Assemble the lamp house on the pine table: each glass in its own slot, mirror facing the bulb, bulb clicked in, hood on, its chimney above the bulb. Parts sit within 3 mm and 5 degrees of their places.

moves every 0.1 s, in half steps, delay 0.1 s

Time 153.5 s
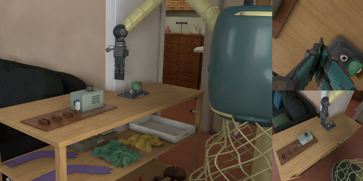C513 R479576703500600499532501595003e565444741

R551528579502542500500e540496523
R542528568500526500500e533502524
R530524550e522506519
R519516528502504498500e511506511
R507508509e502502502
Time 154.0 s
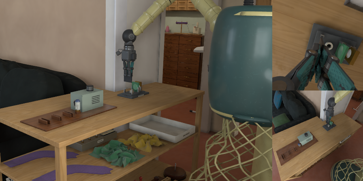C513 R490583721500600498557501582003e576444748

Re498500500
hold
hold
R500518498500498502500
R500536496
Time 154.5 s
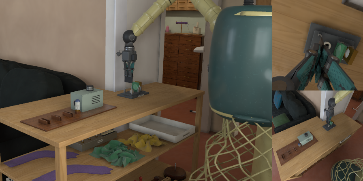C513 R490585721500600499557501582003e575445749

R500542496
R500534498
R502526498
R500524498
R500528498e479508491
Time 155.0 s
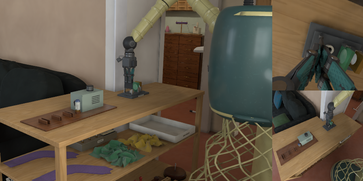C513 R490595721500600499557501582003e570449748

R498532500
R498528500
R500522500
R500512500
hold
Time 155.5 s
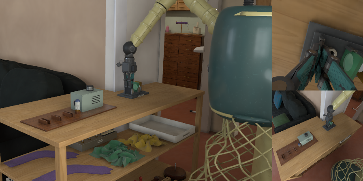C513 R490601721500600499557501582003e565452747

hold
R500500500500500500514
R500500500500500500510
hold
hold
hold
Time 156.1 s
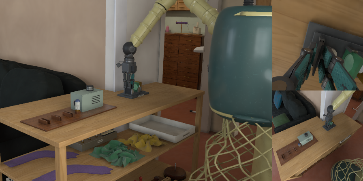C513 R490601721500600499557501582016e565452748

hold
R500476500
R497450494
R482438468502496502500
R465442439502490502528
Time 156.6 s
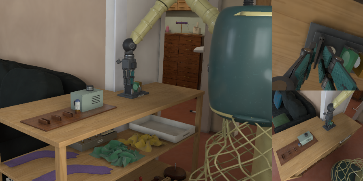C513 R489593718499600499556501583016e568448746

R453454424502480502500
R451468420504470502500
R455474424503464504500
R455476424501462506500e466496468
R454480426501462506500
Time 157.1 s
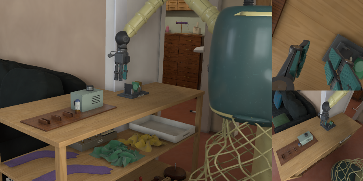C513 R476583698496600501531500595044e560444736

R454482426501464506500
R455484424499464506500
R455486424499462506500
R455486424499462506500
R455488424499464506500
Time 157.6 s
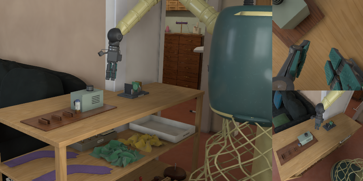C513 R465580679491600500499500600044e552446730

R454490426499464506500
R456494426499462508500e463518471
R455494424497462508500e463520473
R455494422497464506500
R455498424497464506500
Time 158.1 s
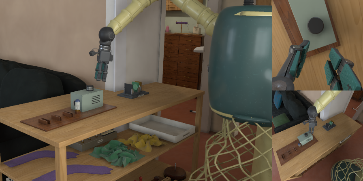C513 R453577658486599495465500594044e541451723

R453502424497462506500
R453504424495462505500
R455506424495464505500
R457510424495464505500
R457516424495464505500
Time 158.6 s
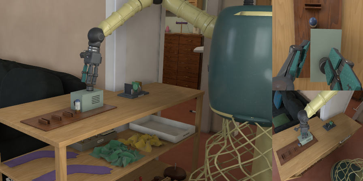C513 R440578637485598487434500576044e529462716

R455526424495466505500e454550460
R454534426495472505500
R465534441498484504500
R478530463500494502500
R490518483
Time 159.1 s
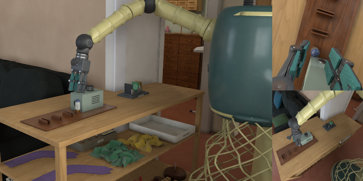C513 R429587618486597481418500557044e516477704

hold
R500500498
hold
R500502500
R500520502
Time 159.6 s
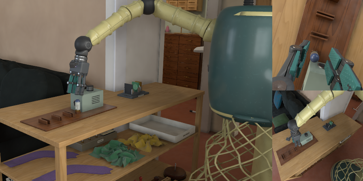C513 R428588617486597480418500557044e515477703

R502540500
R500548500
R500544500
R502540500
R500532500
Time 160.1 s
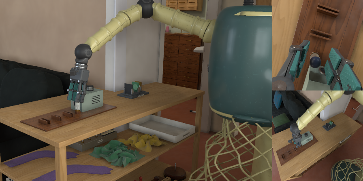C513 R429599617486597480418500557044e513484702

R500518500
R500506500
hold
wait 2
R502500498500500500472
hold
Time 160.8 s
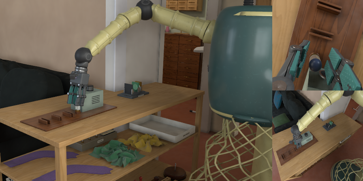C513 R429602617486597480418500557044e512485702

hold
hold
hold
hold
R500496500500500500491
R500476500
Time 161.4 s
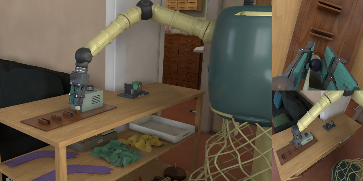C513 R429602617486597480418500557024e512485702

R500452500
R500426500e517460506
R502408500e523450509
R507400509e528448517
R515406522500502498500e535448528
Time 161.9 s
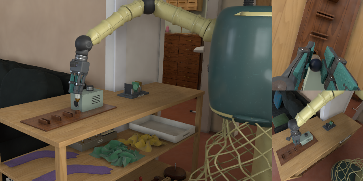C513 R429584618485597480418499558023e516477704

R529426546498512498500
R542450569500522500500
R547470580500530500500
R547480576500534500500
R547490576500536498500
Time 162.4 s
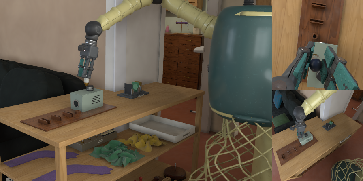C513 R440568636481597483432500574023e532459718

R549494580500536498500e554452533
R549496580500536498500
R547498578500536500500
R547502578502536500500
R547504578502536498500
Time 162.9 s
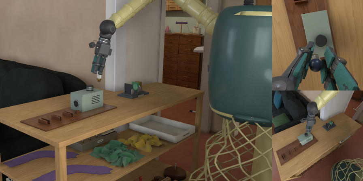C513 R451567655477597489458500591023e544450726

R549504578500536498500
R549506578500536498500
R547508578502536498500e545466509
R547508578502536498500e544466503
R547508576502536500500
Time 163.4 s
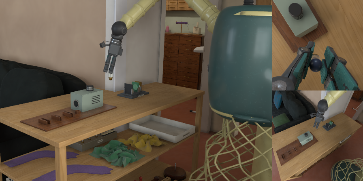C513 R464569677476597498491500600023e558441732

R547510578502536500500
R547512578500536498500
R547512578500536498500
R547512576502536498500
R547512576502536500500
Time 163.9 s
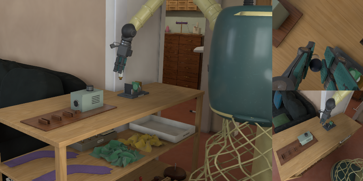C513 R477572699477597506525500597023e570435735

R547514576502536500500
R547514578502536498500
R549516578500530498500e529490508
R547516576500522498500e533494514
R537512561502514500500e528500517
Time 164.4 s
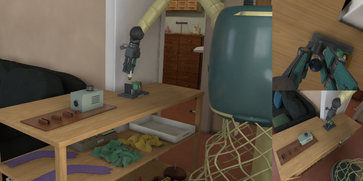C513 R491577720480597513554500584023e579431737

R525508543e522504517
R514504522e511502507
Re502500500
hold
hold
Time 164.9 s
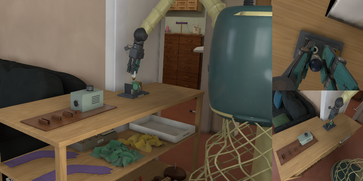C513 R495578728480597515557499582023e585432741

hold
hold
R492516503
R485536508
R485554508
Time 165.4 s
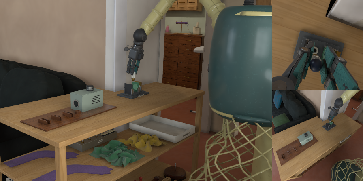C513 R494582729481597515557499582023e581434741

R491558505500500500500
R498552500
R500542498
R502532500
R500522500
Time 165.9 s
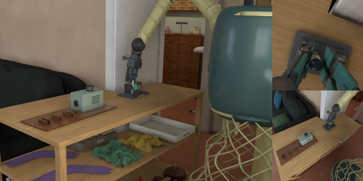C513 R493595730481597514557499582023e570439740

R502518500
R500514500
hold
R500502500
hold
